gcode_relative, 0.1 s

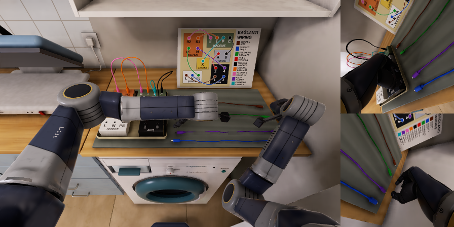R 500 -443 976, 0 -53 -85, 100 0 0, 12, tips 15 28 124, 15 66 125, 6 44 74, -10 40 66, -21 39 59. L 497 -23 977, 0 38 -93, -100 -1 0, 11, tips 15 -28 125, 15 -66 125, 6 -44 74, -10 -40 66, -21 -39 60. Base. Head 0 48. Camera 113 -1 1454, 67 0 -75, 0 -100 0

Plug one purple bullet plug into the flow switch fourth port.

T1 G91 G1 X-1.4 Y0.1 Z-1.3 A0.0 B0.0 C0.0 S11.2
T2 G91 G1 X-1.6 Y0.0 Z-2.5 A0.0 B0.0 C0.0 S11.2
